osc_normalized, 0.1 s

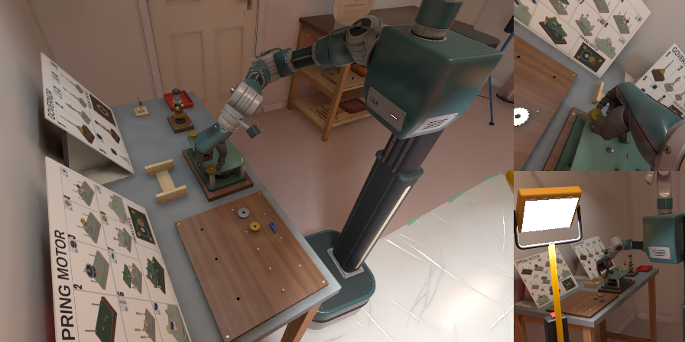R 528 -123 94, 1 0 -100, 100 6 1, 16, tips 16 25 124, 15 67 125, 7 44 69, -10 41 62, -22 41 56. Base. Camera 658 472 671, -30 -65 -70, -93 36 7

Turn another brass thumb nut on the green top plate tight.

[0.000, 0.000, 0.000, 0.000, 0.000, 0.000, 0.61, -0.039, 0.010, 0.001, 0.031, -0.010, 0.001, 0.000, 0.000, 0.000, 0.000, 0.000, 0.000, 0.000, 0.000, 0.000, 0.000, 0.000, 0.000]
